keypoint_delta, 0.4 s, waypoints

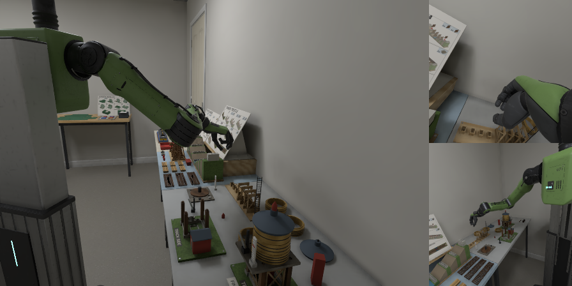R 53 297 1044, 28 95 14, 96 -28 0, 15, tips 15 32 124, 23 62 125, 6 62 125, -10 40 66. Base. Camera 524, 1 26 97, 100 -3 0

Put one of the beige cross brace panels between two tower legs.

R535541469494500512496505477t500500500i500500500m500500500r500500499 B500500500
